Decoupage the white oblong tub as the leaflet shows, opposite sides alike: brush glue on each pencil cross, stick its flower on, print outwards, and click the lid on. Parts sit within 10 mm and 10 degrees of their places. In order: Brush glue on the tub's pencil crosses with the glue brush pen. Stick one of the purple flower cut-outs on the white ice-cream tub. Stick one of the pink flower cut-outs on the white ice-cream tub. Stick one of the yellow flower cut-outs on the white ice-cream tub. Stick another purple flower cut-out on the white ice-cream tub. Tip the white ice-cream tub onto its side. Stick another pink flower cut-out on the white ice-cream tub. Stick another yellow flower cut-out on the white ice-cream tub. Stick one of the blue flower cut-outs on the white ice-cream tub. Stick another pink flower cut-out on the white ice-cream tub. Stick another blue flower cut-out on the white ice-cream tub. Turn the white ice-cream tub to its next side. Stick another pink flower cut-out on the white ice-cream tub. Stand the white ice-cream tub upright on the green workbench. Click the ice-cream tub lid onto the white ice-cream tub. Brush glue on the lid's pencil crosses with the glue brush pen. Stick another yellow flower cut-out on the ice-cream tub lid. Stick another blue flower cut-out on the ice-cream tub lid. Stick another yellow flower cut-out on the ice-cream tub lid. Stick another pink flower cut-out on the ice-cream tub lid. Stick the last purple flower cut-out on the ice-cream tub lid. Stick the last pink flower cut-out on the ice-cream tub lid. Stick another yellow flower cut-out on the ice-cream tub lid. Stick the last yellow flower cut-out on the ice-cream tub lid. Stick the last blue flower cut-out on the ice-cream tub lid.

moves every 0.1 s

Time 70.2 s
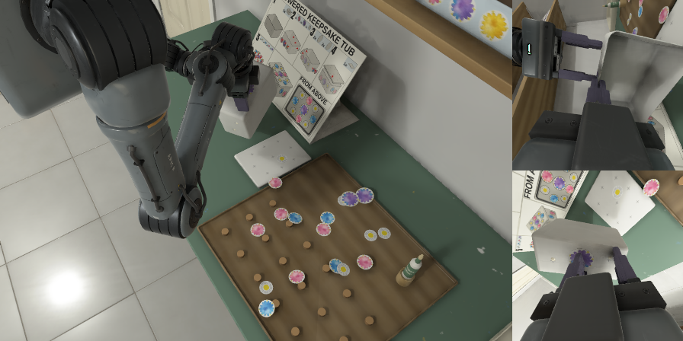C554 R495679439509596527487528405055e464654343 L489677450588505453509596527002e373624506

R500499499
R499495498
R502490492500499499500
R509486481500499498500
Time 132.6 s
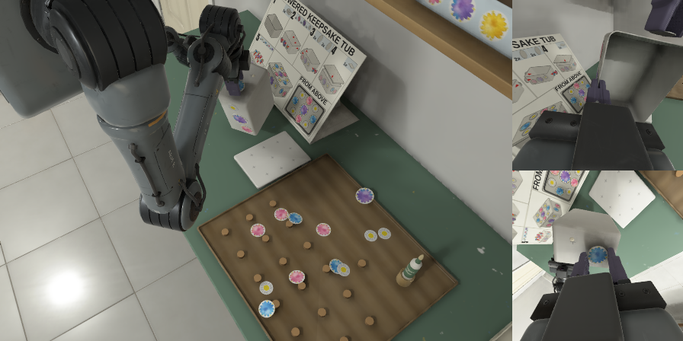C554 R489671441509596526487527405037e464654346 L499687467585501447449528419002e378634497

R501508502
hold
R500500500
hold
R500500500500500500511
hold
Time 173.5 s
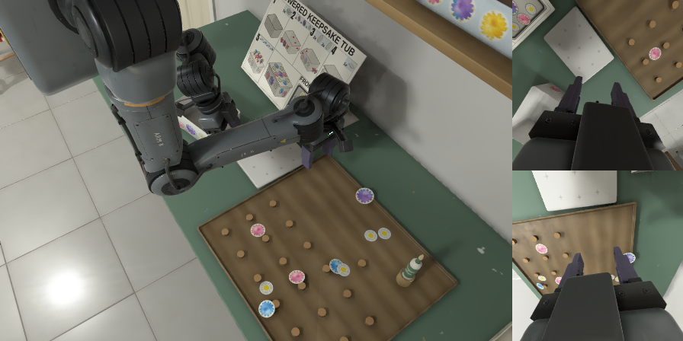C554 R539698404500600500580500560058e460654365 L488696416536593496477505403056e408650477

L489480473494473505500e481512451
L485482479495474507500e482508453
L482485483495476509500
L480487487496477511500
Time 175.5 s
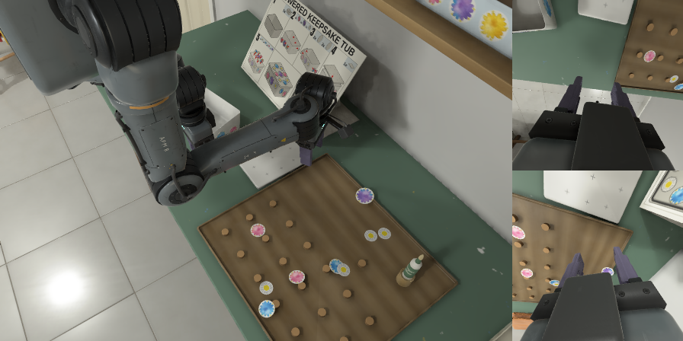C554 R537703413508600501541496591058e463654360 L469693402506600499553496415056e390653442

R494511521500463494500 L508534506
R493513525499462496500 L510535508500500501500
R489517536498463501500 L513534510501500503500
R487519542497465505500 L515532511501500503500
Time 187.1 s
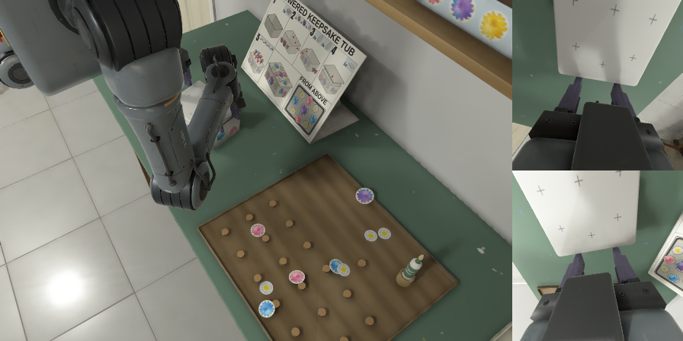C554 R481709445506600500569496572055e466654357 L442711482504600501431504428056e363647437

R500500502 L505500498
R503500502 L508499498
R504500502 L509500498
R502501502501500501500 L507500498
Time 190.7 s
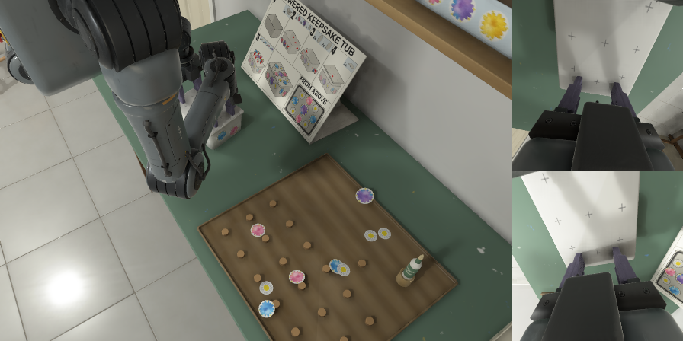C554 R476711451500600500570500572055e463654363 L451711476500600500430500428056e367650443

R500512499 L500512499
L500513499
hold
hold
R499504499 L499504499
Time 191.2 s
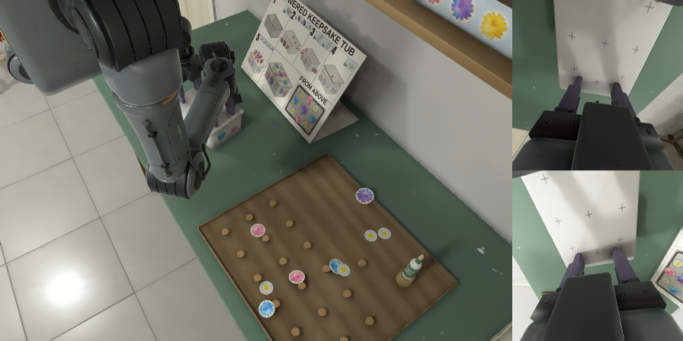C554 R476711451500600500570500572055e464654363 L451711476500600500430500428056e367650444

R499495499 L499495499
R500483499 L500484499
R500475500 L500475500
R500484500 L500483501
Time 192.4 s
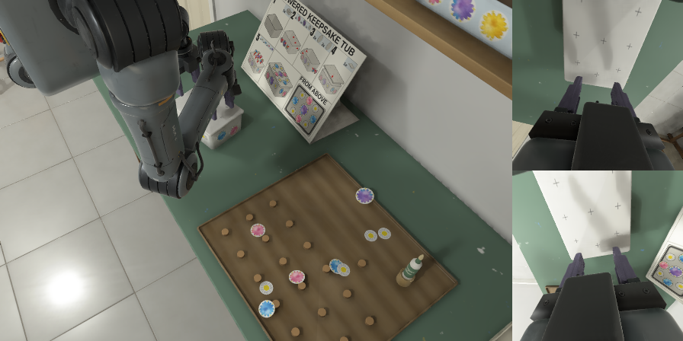C554 R476703451500600500570500572055e460654364 L450703476500600500430500428056e368650440

R500501500
hold
hold
B496501502
B485506509
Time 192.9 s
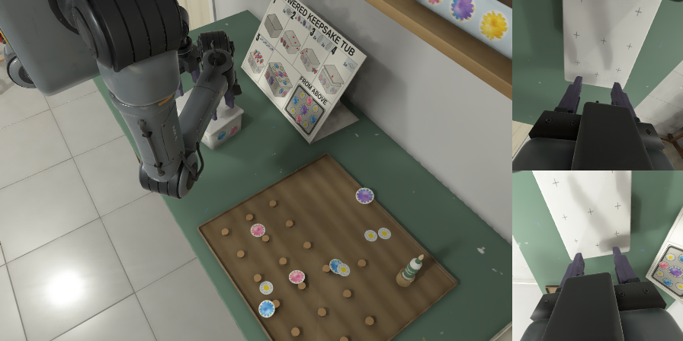C554 R476703451500600500570500572055e460654364 L450703476501600500430500428056e368650439

B471511517
B459516524
B452519528
B451519528
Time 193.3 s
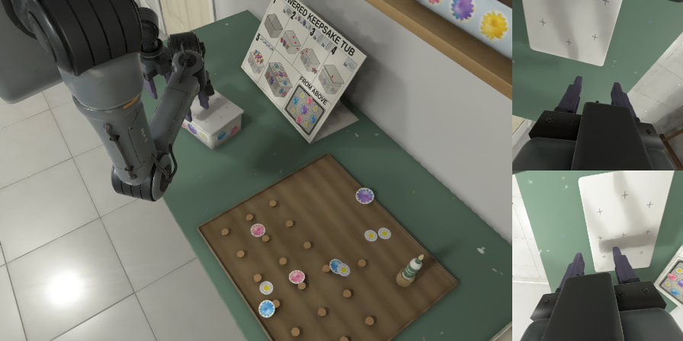C554 R455703450500600500565500576055e445654362 L427703473500600500436500424056e348650431

B455517526
B464514521
B477509514
hold
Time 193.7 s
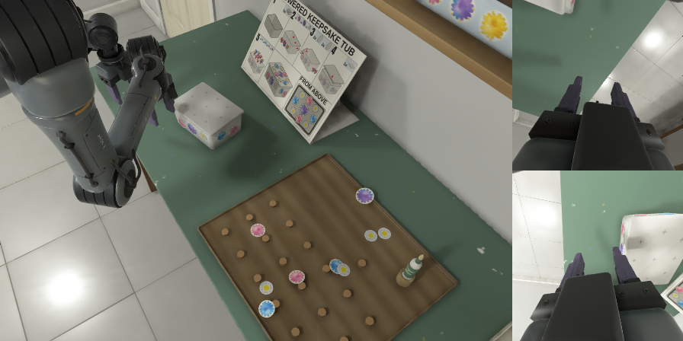C554 R434703446500600500559500580055e431654358 L405703467500600500441500419056e329650421

hold
hold
hold
hold
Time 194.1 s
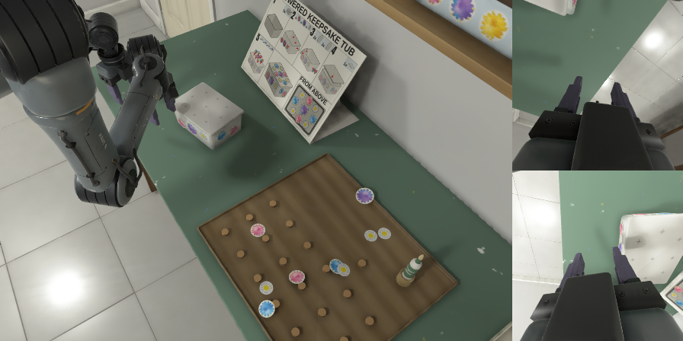C554 R436703447500600500559500580055e431654358 L406703468500600500441500419056e329650421

hold
hold
hold
R501501499502500500460 L501500500501501499460
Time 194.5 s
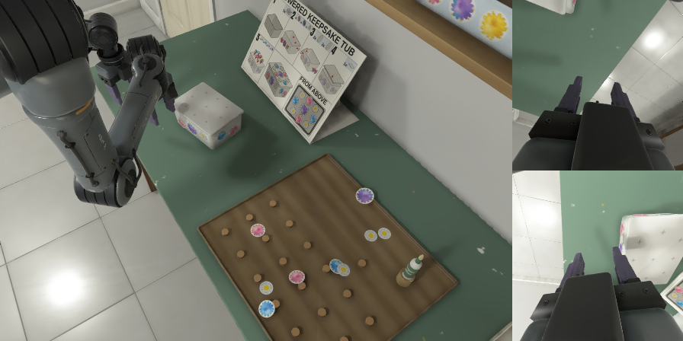C554 R435703447500600500559500580055e431654358 L406703468500600500441500419056e329650421

R508506496509503501460 L506501501506504492460
R516511492517505502460 L511502502511508485460
R517513489519505502462 L511502500512509483500
R517510490519505502500 L511502500511508484500e451478576
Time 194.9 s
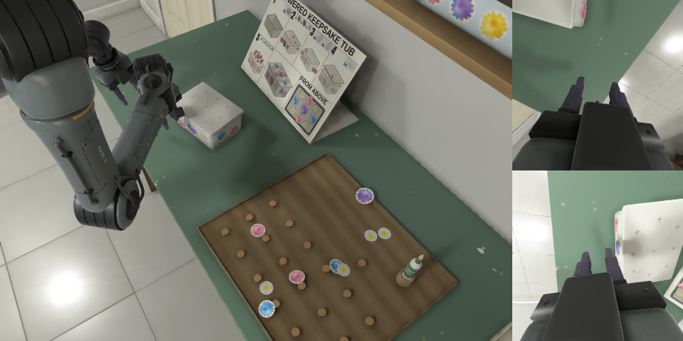C554 R440706444499599517563488576029e435654344 L409704468515598511436518425049e313646438

R518508492518505501500 L511501501510508484471e466474575
R518508490518505498500 L511502499511509483500e481475566
R519508488519505495500e541483456 L510502500513510482500e489480545
R519506489517504491500e529483466 L509501501513509481500
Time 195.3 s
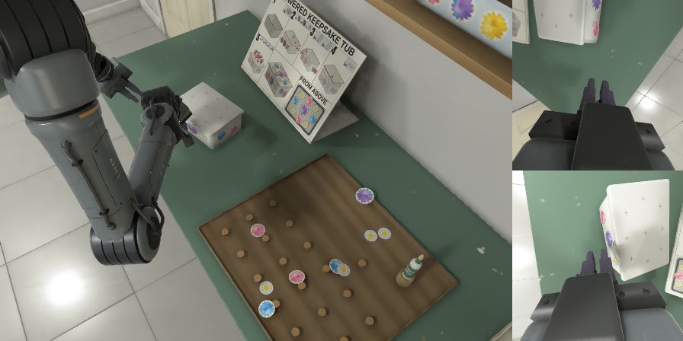C554 R449711440504588547569464563013e450649324 L415704468544586525435550442013e303636465

R515505491514504487500e509489477 L509500500513509482500
R515504492513505483500e493495484 L508501501514509482500
R517504489513506481500e488497488 L509501501515510481500
R518504487513506480500 L510501499515510480500
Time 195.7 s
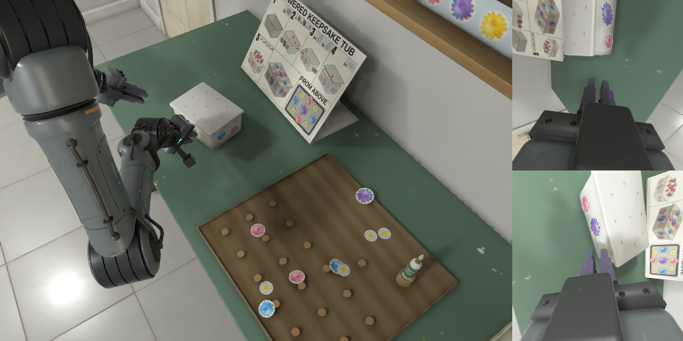C554 R456712436526573563561437548013e450645316 L419705469570564532447576464013e301634466

R519503488514506479500 L511501499514508480500
R518502488514506479500 L510504500512501481500
R517501487514506479500 L510510501509489484500
R517501485514506479500 L509515501506480486500
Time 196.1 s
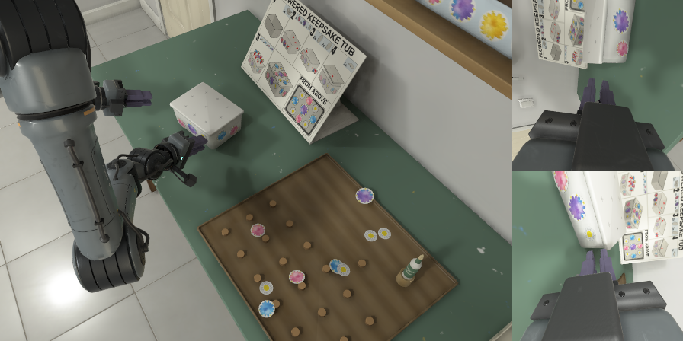C554 R463713431548550572543415529013e444646316 L422707469584538539467592480013e306640456

R517501484514506480500 L507518502504477486500
R513500489511505484500 L504515502503481489500
R506499496506503492500 L501507501502490495500
R501500500502501498500
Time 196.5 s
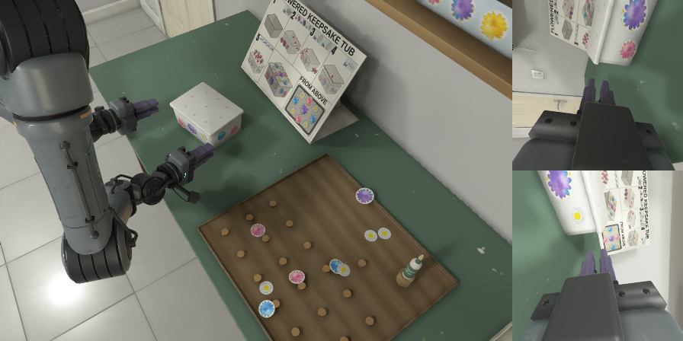C554 R470713425564521574520403510013e438648320 L425713469574520564491598480013e319649437

L499501502500499500500
hold
L501500499
hold
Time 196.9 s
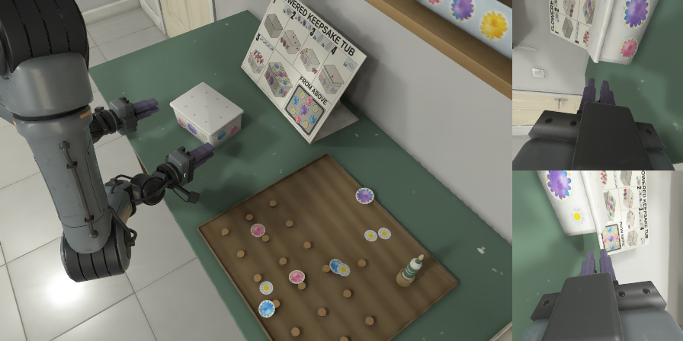C554 R470713425564521574520403510013e438648320 L425713469574520565491598480013e320649437

hold
R500499501
hold
hold
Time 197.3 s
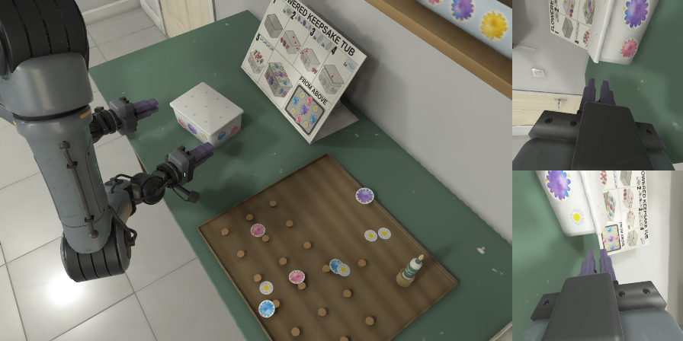C554 R470713426564521574520403510013e438648320 L425713469574520565491598480013e320649437

hold
R504507509 L509506505
R509513517 L518513509
R511513521 L521513511
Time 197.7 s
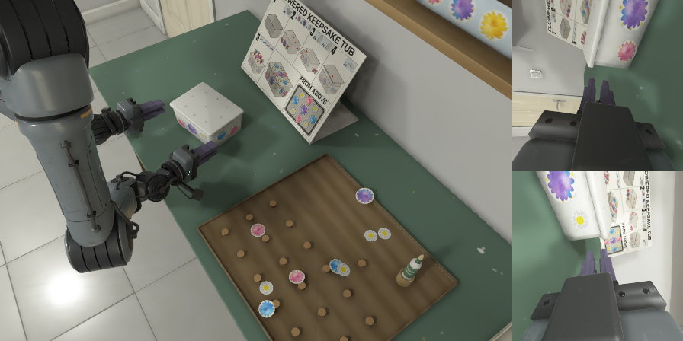C554 R472717431564520574520403510013e438650325 L430717472574520565491598480013e324651437

R509511518 L518510509
R505508513 L514507506
R504504510 L511503504
R501501507 L507501501
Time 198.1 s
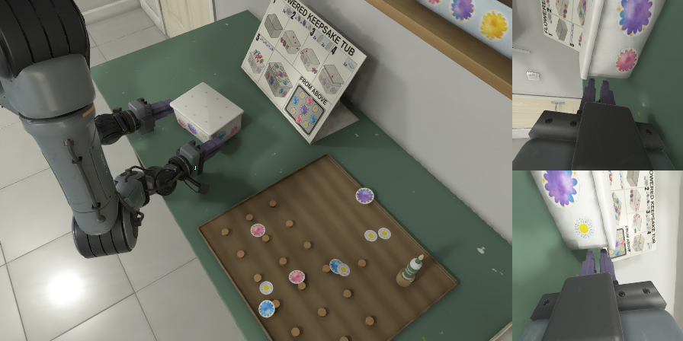C554 R475719436564521574520403510013e438652332 L436719475574520565491598480013e332652437

R497500505 L505501497
R493500505 L505500494
R494500505 L506499493
R496500505
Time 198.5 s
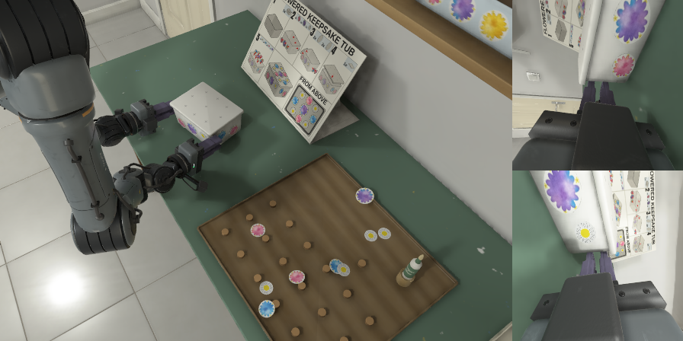C554 R474719437565521573520403510013e436652334 L437719473573520565491598480012e334653436

R495500504
hold
hold
R495500504500498501517 L504500495499502499517
hold
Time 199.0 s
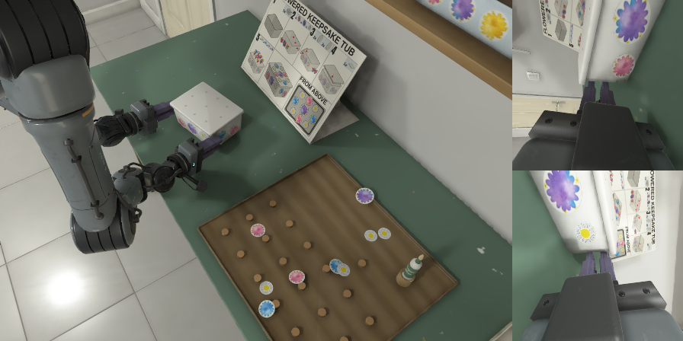C554 R474719438565521573520403510013e436652334 L437719473573520566491598480012e334653435

R495500504501498501500
hold
hold
hold
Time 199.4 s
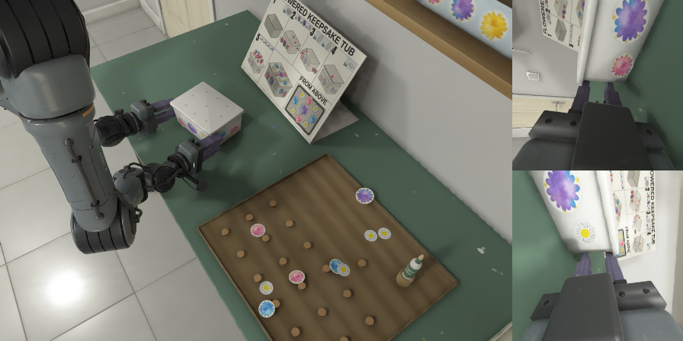C554 R474719438565521573520402510029e436653334 L437720474573520566491598480029e334653436

hold
hold
R497502501 L502501498
R499503498 L499502500
R502503496 L497502503
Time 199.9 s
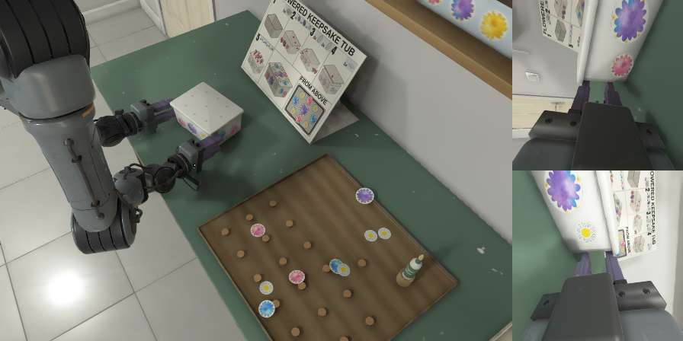C554 R474720437564521574520403510030e436652334 L437720474573520565491598480029e334653436

R504501494 L494501504
R503499489 L489498502
R499496484 L484495498
R494490480 L480490494
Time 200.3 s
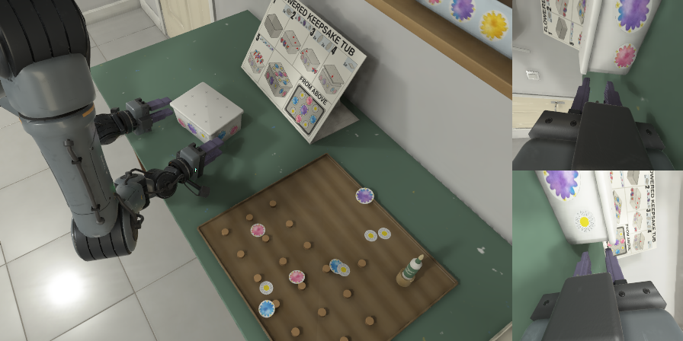C554 R475719433564521574520403510030e438651329 L433719474574520564491598480029e329652437

R492484479 L479485493
R493483481 L481483493
R495485485 L485485494
R497491492 L492492497
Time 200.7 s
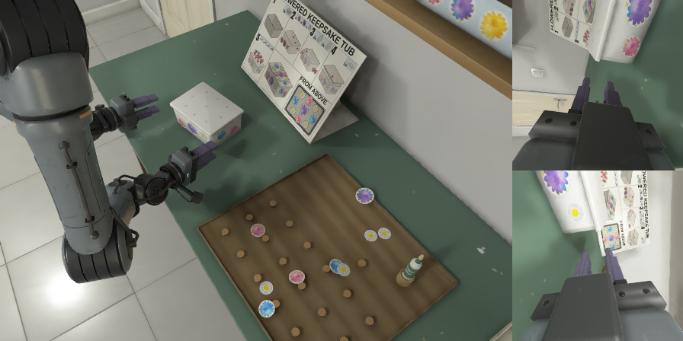C554 R471713424564521574521403510030e439647319 L424712471574521564491597480029e318648438

hold
hold
hold
R509500505489502502527 L505497505497501511526
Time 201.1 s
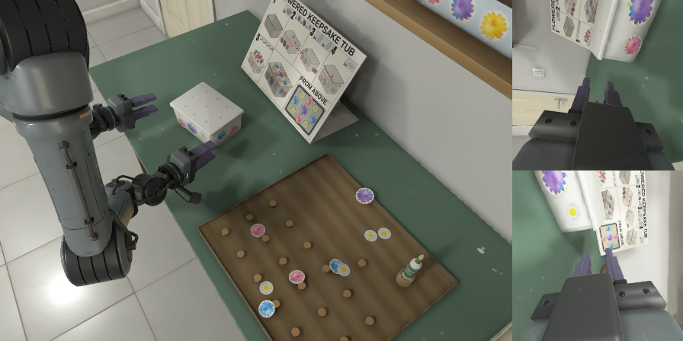C554 R471712424564521574520403510030e439647318 L424712471574520564491598480029e318648438

R516499509477503504500e517498499 L510494509494502522500
R518496512474503505500 L512492511493503526500e494496523
R516496509474504506500 L510493509492503526500
R514497508473504506500 L507494507492503526500
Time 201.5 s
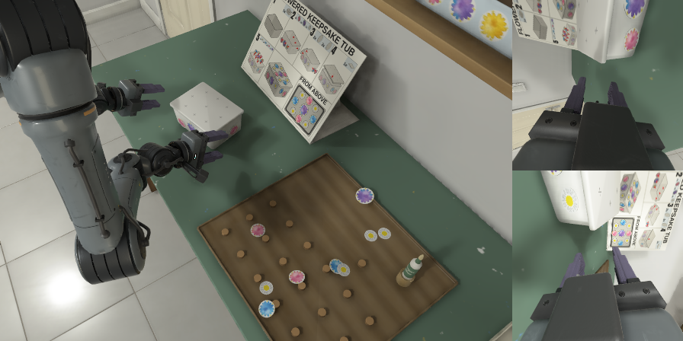C554 R478711428565551557529414543057e444648320 L428709475563552558456585471051e316647447

R513496508474504507500 L507494507492503526500
R512493511479504511500 L508494508492503525500
R510492513483503517500 L508493508491502525500
R508491513486503521500 L510491509486498520500
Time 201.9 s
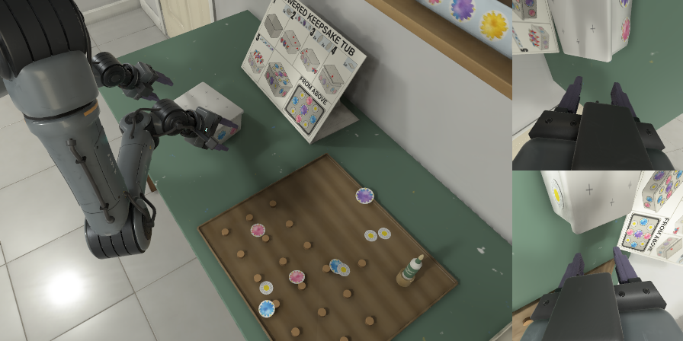C554 R483708433555577533544440567057e444652333 L431706478539579547426557465055e327651449

R506489513487504522500 L515488510481493515500
R502488514488504522500 L516488510479490513500
R500487515488504523500 L517489508479488512500
R499489513488504523500 L515492506479488512500
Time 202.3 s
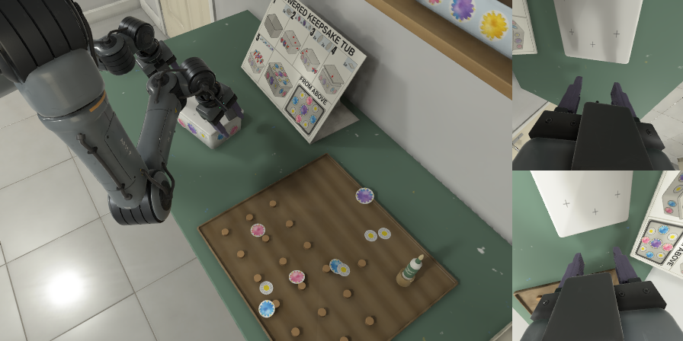C554 R485703438531594517561467572057e451653350 L437701482519594527422532446055e348653456

R498491512489504522500 L513496505479489512500
R498502509491503517500 L509506503484491509500
R499511507494502511500 L507513502490494506500
R498510503497501506500 L503511500
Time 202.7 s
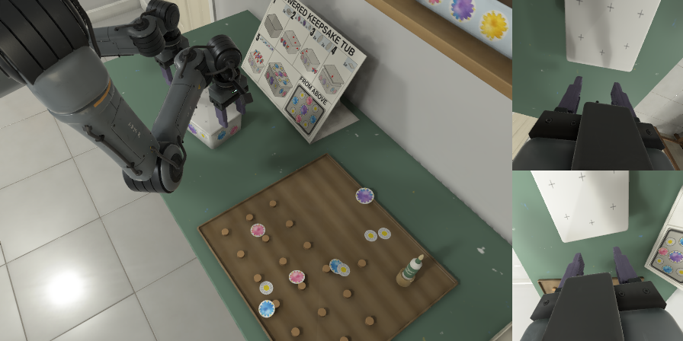C554 R484703444502600501570498571057e452652365 L443702484501600501429501429055e364652456

hold
L500501500500500500500
hold
R500501500 L500501500
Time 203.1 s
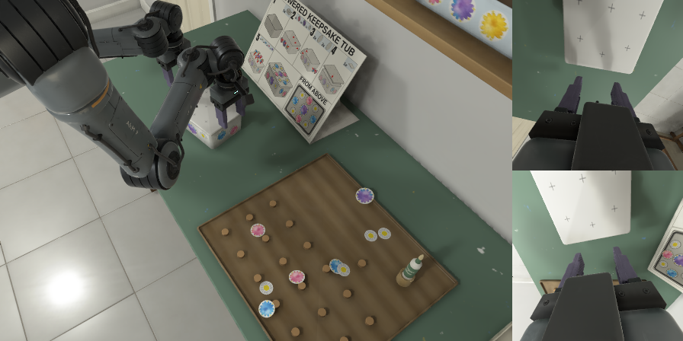C554 R484704444500600500570500571057e452652366 L443703484500600500430500429055e365652456

R500508499 L499508501
R500515499 L499515502
R499516499 L499517500
R500513501 L500514499
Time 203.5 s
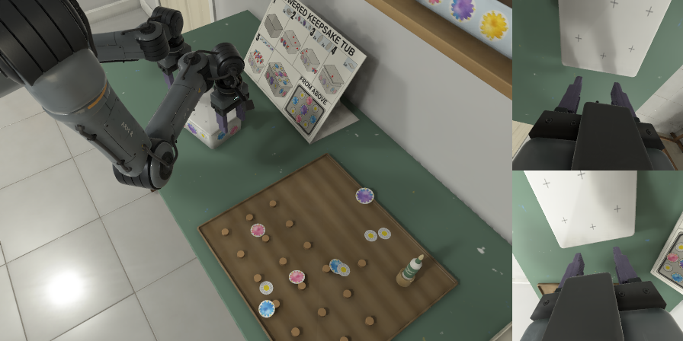C554 R484709443500600500570500571057e447652367 L443709484500600500430500429055e366652451

R500510501 L501511500
R499508501 L501508499
R496505503 L504504496
R494501506 L506501494e508499498
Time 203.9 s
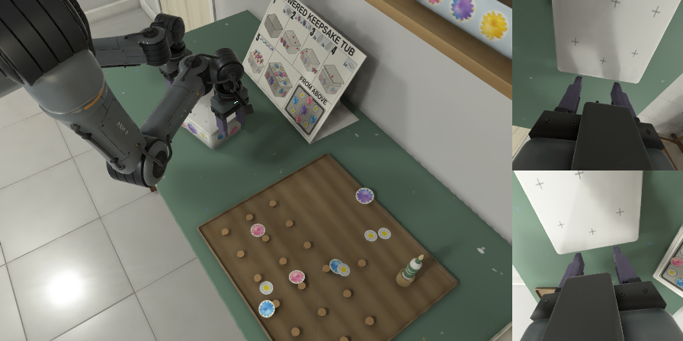C554 R483713444500600500570500571057e444652369 L444712483500600500430500429055e368652447

R496499505 L505500497
R499498502 L502499499
R498494502 L501494498
R498488502 L501487498
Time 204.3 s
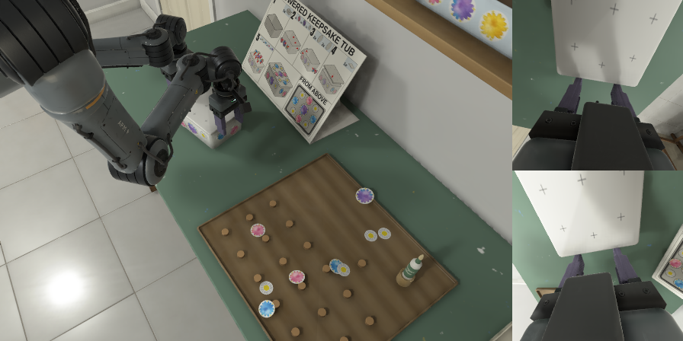C554 R483712445500600500570500571057e445652369 L445712483500600500430500429056e369652449

R499480502 L502480499
R499477502 L502478498
R499485502 L502485498
R498495501
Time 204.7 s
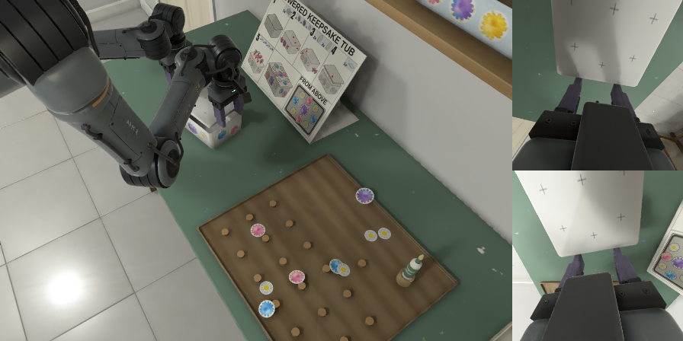C554 R483704445501600500570500571057e451652367 L445704483500600501430501429056e367651456

L500499497
hold
R498499502
R498500502 L501501498
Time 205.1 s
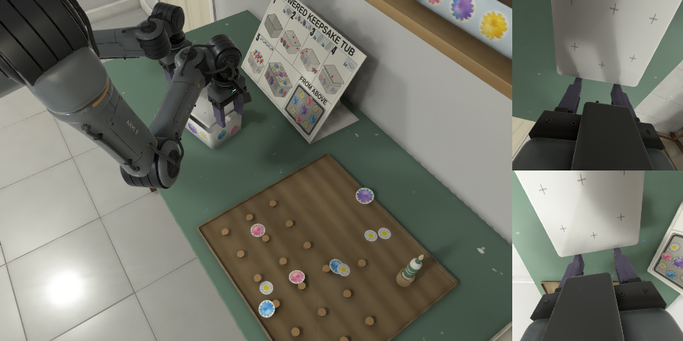C554 R483704445500600500570500571057e451652367 L445704483500600501430501429056e366651456

R496504502501501499500 L500506498500500498500
R494508501501501497500 L499511499500501496500
R493509501500501497500 L498513498499501496500
R494508501500501498500 L499511498499501497500
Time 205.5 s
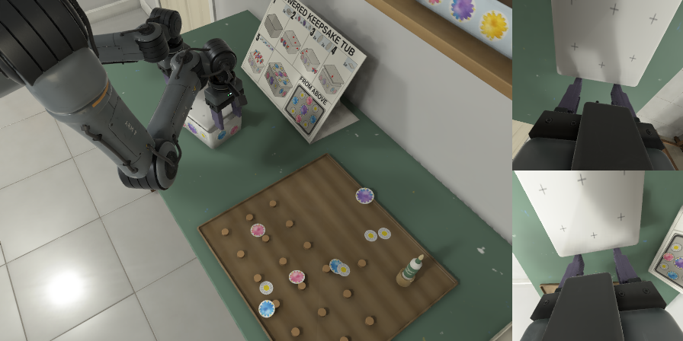C554 R481707445504600500571497571057e450652366 L444708483504600501429503429056e366652449

R496506502 L500508499
R497505502 L501506498500500499500
R498504502 L501504498
L502502498
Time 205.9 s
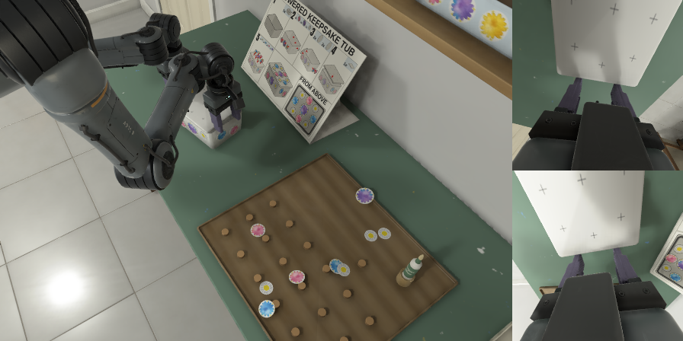C554 R481709445505600500571496570057e448653366 L443711483505600501429504430056e366653445

R498501502
R499500502
R500499502 L504499498
R503499501 L506499498
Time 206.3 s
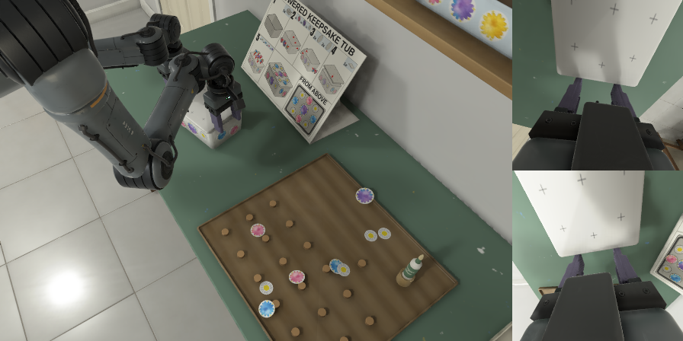C554 R481710445505600500571496570057e448653367 L444711483505600501429504430056e367653445

R504499501 L508499497
R504500502 L507500498
R502502502501500502500 L505500498499500501500
R499503502501500503500 L502500498499500502500
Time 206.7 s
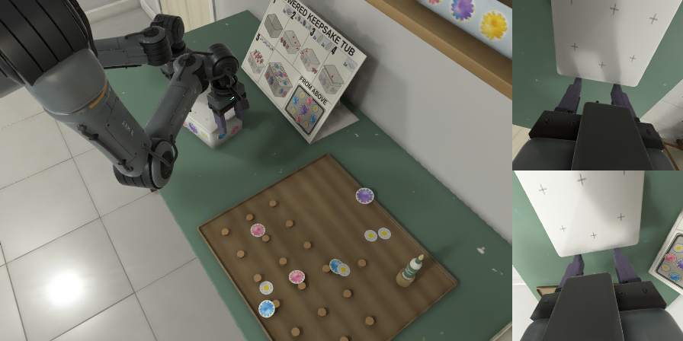C554 R483710445504600500571497570057e447652367 L446712483504600501429503430056e369652445

R498504502500500504500 L501501498499500503500
R497505501500500504500 L501501498499500503500
R498503502 L502501499
R498502501 L501501498
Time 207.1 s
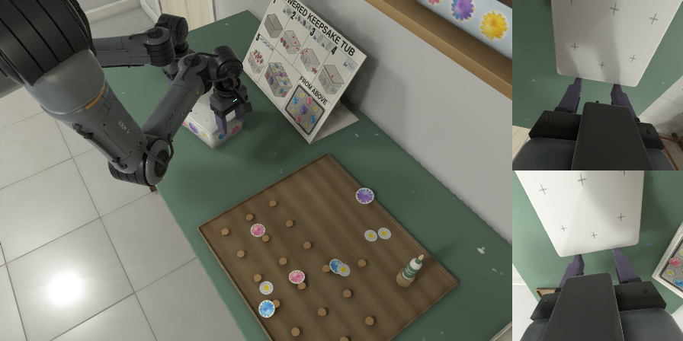C554 R483712445500600500571500570057e445652369 L446712483500600501429500430056e370652448

R497501501
hold
hold
R498490502500501502500e508499503 L502489498499500500500
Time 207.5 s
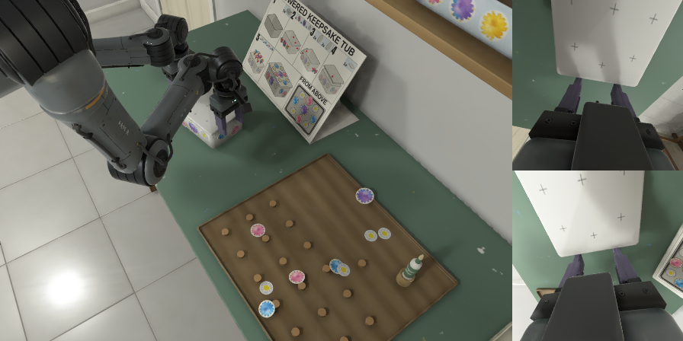C554 R483712445500600500571500570057e445652369 L446713483500600500429500430056e370652448

R498481501e515498500 L502479498499501501500
R499478503500500502500 L503477500499501501500
R498482502 L502481498499500501500e501496521
R498489501 L502489497499500501500
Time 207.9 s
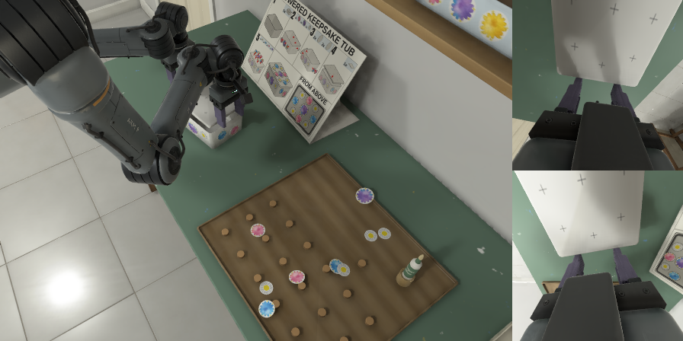C554 R483704445498600499571502570057e452652368 L446704483498600500429499430055e369651457

L502495498
hold
hold
hold
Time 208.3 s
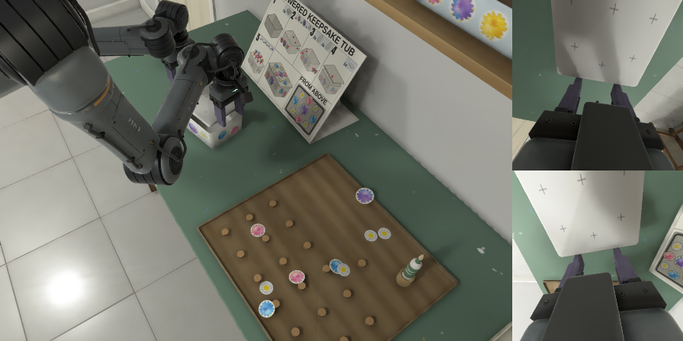C554 R483704445498600499571502570057e453651368 L446703483497600500429498430055e369650459

R496505501501501499500 L500507498499501498500
R493510501501501498500 L498514499500501496500
R492511500501501497500 L497515498500501496500
R494509501 L498512498500501497500
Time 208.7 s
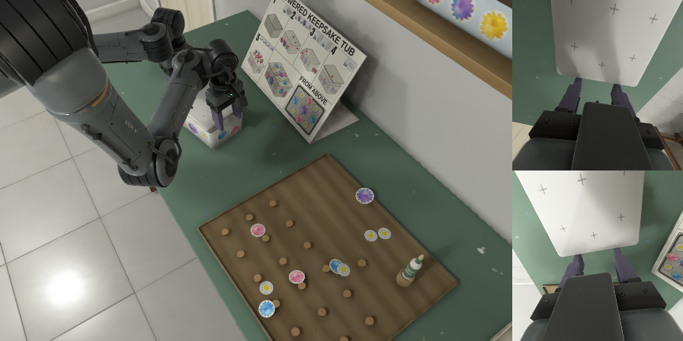C554 R481708445502600499572499569057e450652368 L445709484502600500428501431055e368652452

R497507502501500499500 L500509498
R497506502 L501506498
R498504502 L502504498
R498502502 L502502498499500499500
